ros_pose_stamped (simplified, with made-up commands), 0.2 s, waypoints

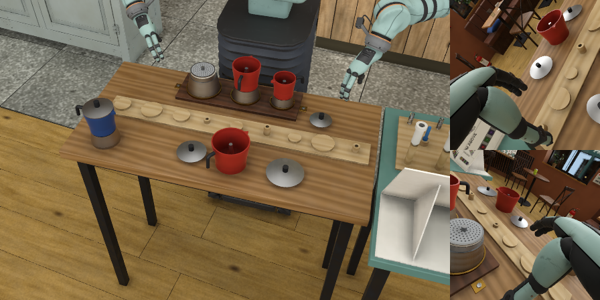R 389 -246 941, -2 41 -91, 90 39 16, 81, tips 12 -23 96, 18 101 96, 4 102 98. L 455 321 972, 0 -3 -100, -91 41 -1, 70, tips 13 2 105, 18 -80 105, 3 -81 106. Base. Camera 1501 292 1788, -66 -20 -73, -28 96 -1
right_pose: {position: {x: 0.3887, y: -0.2463, z: 0.9411}, orientation: {x: -0.523, y: -0.827, z: -0.171, w: 0.118}}
right_gripper: {position: 0.0806}
right_thumb: {thumb_x: 0.0123, thumb_y: -0.0225, thumb_z: 0.0964}
right_index: {index_x: 0.0182, index_y: 0.1011, index_z: 0.0963}
right_middle: {middle_x: 0.0036, middle_y: 0.1016, middle_z: 0.0978}
left_pose: {position: {x: 0.4554, y: 0.3215, z: 0.9724}, orientation: {x: 0.544, y: -0.839, z: 0.010, w: 0.009}}
left_gripper: {position: 0.0696}
left_thumb: {thumb_x: 0.0128, thumb_y: 0.0018, thumb_z: 0.1047}
left_index: {index_x: 0.0176, index_y: -0.0801, index_z: 0.1053}
left_middle: {middle_x: 0.0035, middle_y: -0.0807, middle_z: 0.1055}
base: {forward: 0.0000, left: 0.0000, turn_left: 0.000}

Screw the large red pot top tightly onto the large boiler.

right_pose: {position: {x: 0.3802, y: -0.2377, z: 0.9325}, orientation: {x: -0.556, y: -0.787, z: -0.220, w: 0.153}}
right_thumb: {thumb_x: 0.0124, thumb_y: -0.0225, thumb_z: 0.0964}
right_middle: {middle_x: 0.0037, middle_y: 0.1020, middle_z: 0.0976}
left_pose: {position: {x: 0.4754, y: 0.3010, z: 0.9688}, orientation: {x: 0.580, y: -0.815, z: 0.000, w: 0.002}}
left_gripper: {position: 0.0700}
left_thumb: {thumb_x: 0.0130, thumb_y: 0.0023, thumb_z: 0.1043}
left_middle: {middle_x: 0.0035, middle_y: -0.0809, middle_z: 0.1055}
base: {forward: 0.0000, left: -0.0001, turn_left: 0.000}
